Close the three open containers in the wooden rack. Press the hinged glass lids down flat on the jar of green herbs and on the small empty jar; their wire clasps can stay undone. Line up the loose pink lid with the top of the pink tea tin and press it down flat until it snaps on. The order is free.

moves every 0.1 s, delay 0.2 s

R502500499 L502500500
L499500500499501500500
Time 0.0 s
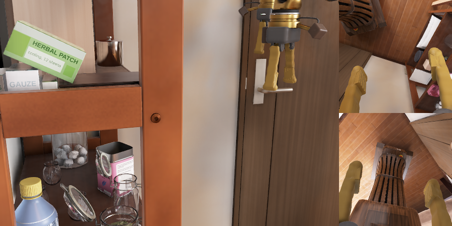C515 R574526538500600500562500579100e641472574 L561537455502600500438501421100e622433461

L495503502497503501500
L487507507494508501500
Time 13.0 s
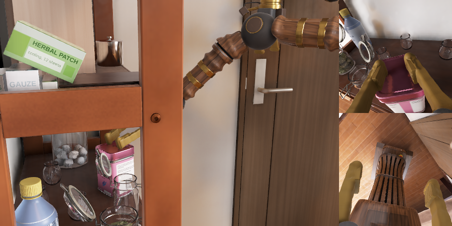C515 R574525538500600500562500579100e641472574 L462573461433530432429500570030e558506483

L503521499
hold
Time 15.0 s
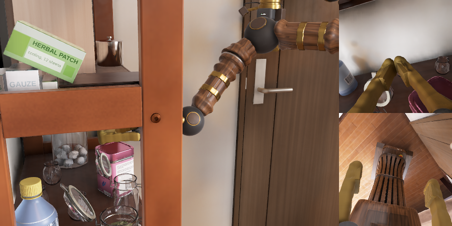C515 R574526538500600500562500579100e641472574 L456564444403508479478499598000e560509485

L498496487499513503500
L500497492499508502500
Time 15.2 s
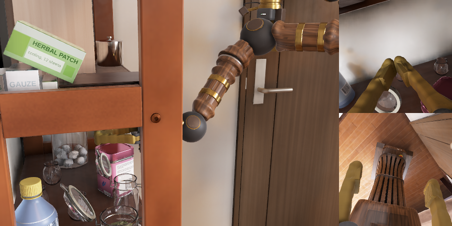C515 R574526538500600500562500579100e641472574 L455563441401505490490499599000e556510481

hold
hold
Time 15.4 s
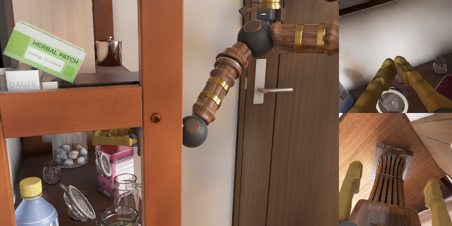C515 R574526538500600500562500579100e641472574 L455563439400504495495500600000e555511479

hold
hold
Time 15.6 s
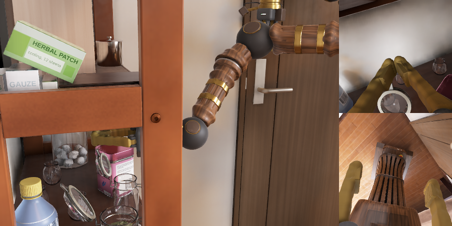C515 R574526538500600500562500579100e641472574 L455562439400503497497500600000e555511478

hold
hold
L502499499
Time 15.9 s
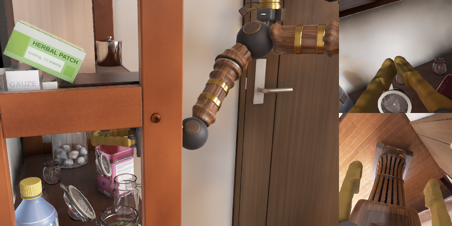C515 R574526538500600500562500579100e641472574 L455562439400503497497500600000e555511478

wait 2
L495499495
L488500491500500501500
L482500487
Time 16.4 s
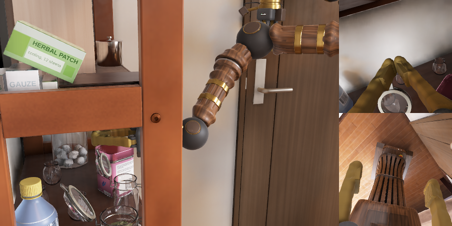C515 R574526538500600500562500579100e641472574 L455563439400503497497500600000e555511478

L482502487500500501500
L489507490
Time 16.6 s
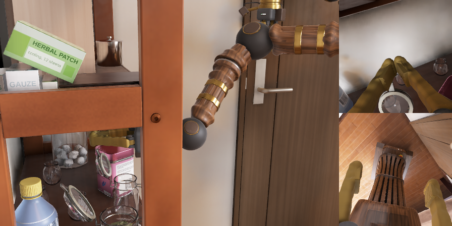C515 R574526538500600500562500579100e641472574 L452563438400503497497500600000e553512475

L497511494500500499500
L504512498500500498500
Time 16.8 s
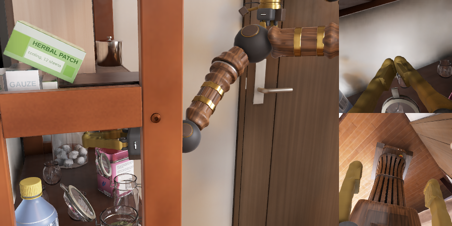C515 R574526538500600500562500579100e641472574 L449563436400502497497500600000e552514473

L509508499500500497500
L512504499500500497500
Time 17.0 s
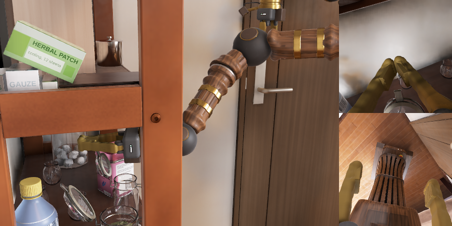C515 R574526538500600500562500579100e641472574 L448565435400503497497500600000e552516472

L513500499501500497500
L513497499
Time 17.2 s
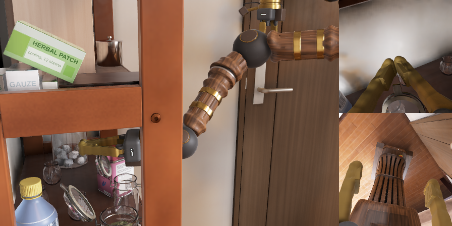C515 R574526538500600500562500579100e641472574 L450567435400505497497500600000e552515473

L513494499
L513493499
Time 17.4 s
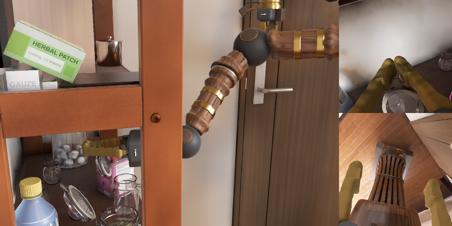C515 R574526538500600500562500579100e641472574 L452567435400506497497500600000e552514474

L513493499
L514494499
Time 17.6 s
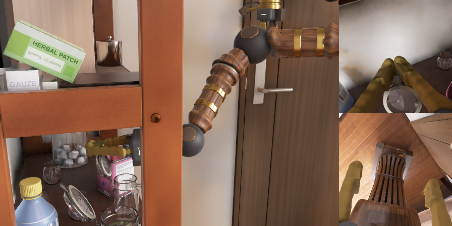C515 R574526538500600500562500579100e641472574 L454567435400507497497499600000e553513475

L514495499
L514496498
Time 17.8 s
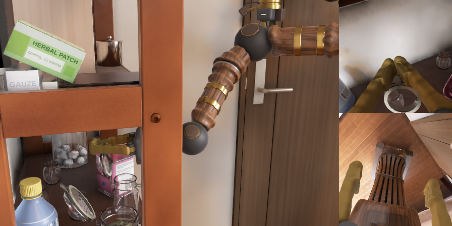C515 R574526538500600500562500579100e641472574 L456566435400507497497499600000e553511476

L513497498
L510498498
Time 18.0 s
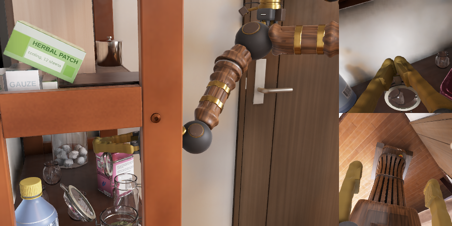C515 R574526538500600500562500579100e641472574 L458565435400507497497499600000e554511477

hold
hold
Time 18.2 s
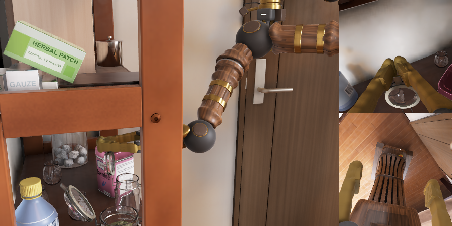C515 R574526538500600500562500579100e641472574 L460565435400507497497499600000e554510478

hold
hold
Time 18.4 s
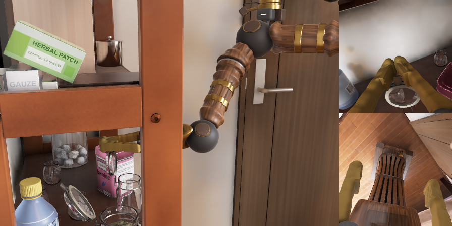C515 R574526538500600500562500579100e641472574 L460565435400507497497499600000e554510478

hold
L506499499499500500500
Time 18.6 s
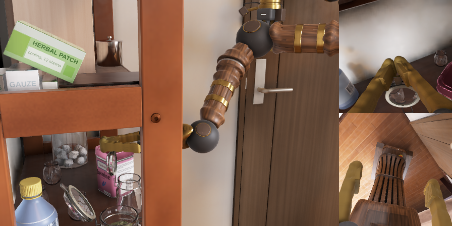C515 R574526538500600500562500579100e641472574 L460565435400507497497499600000e554510478

L511499499
L517501499499499498500
L521502499500499496500
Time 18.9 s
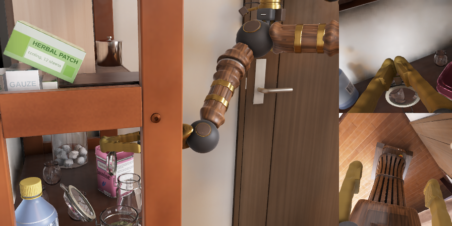C515 R574526538500600500562500579100e641472574 L461565435400507497497500600000e555510478

L522504498500500492500e509499513
L522506498501500490500e517515524
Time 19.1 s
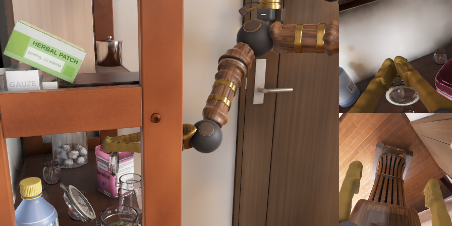C515 R574526538500600500562500579100e641472574 L464565435400508496496500600000e556509480

L522507498500500490500e521527528
L523510499500500493500e522535526
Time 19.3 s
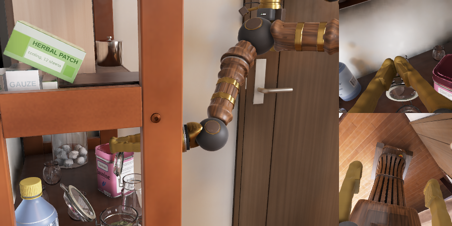C515 R574526538500600500562500579100e641472574 L467566435401513496496500600000e558509482

L523514498e517531518
L521518498e512526511
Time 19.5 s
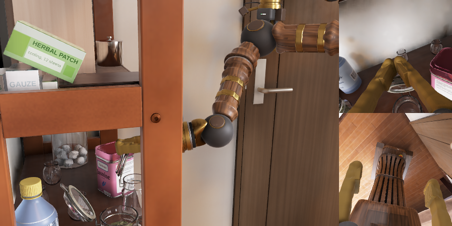C515 R574526538500600500562500579100e641472574 L471567435402519497497500600000e561514487

L516523498e507524504
L511523499e504522500
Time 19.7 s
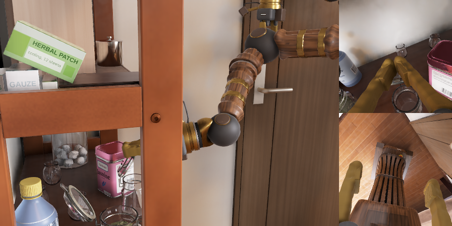C515 R574526538500600500562500579100e641472574 L474569435402521497497500600000e563518489

L506521499e502519498
L503517498e501514498
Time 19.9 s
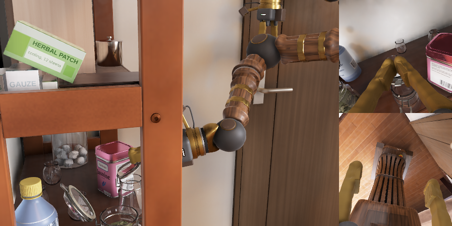C515 R574526538500600500562500579100e641472574 L477573435402521496496500600000e564522490

Le500511497
hold
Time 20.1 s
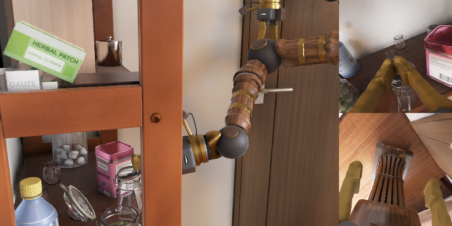C515 R574526538500600500562500579100e641472574 L478577435402520497497500600000e564524489

L502505499
hold
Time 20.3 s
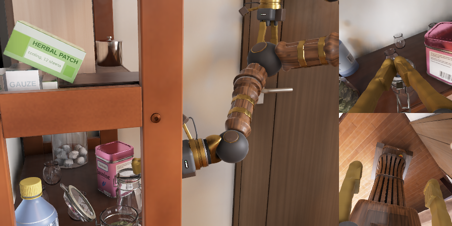C515 R574525538500600500562500579100e641472574 L478578434402519497497500600000e564525489

hold
L501498499
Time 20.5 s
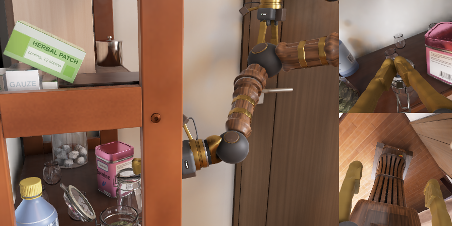C515 R574525538500600500562500579100e641472574 L478578434402519496496500600000e564525489

L499490497500499500500
L491482487500497504500
L482475474499495509500
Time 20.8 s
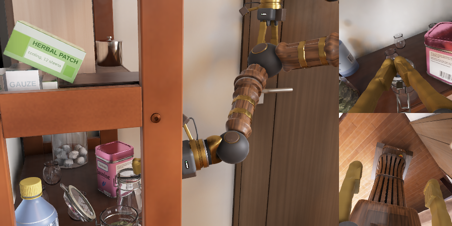C515 R574526538500600500562500579100e641472574 L478578434402520496496500600000e564524489

R502499499 L473474460498492512500
L467476452498491513500
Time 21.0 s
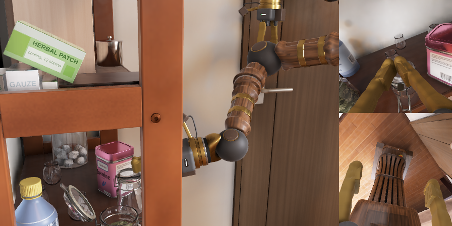C515 R574526538500600500562500579100e641472574 L476575433402518495495500600000e563523488

L465477448498490514500
L464476447498489514500
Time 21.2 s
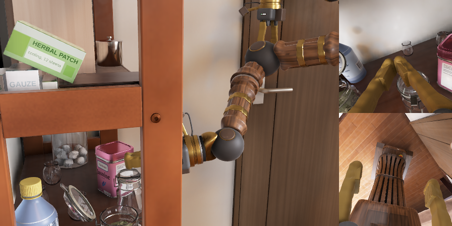C515 R574526538500600500562500579100e641472574 L471571426401511490490501600000e560525483

L466477448498489514500
L468479452498490513500
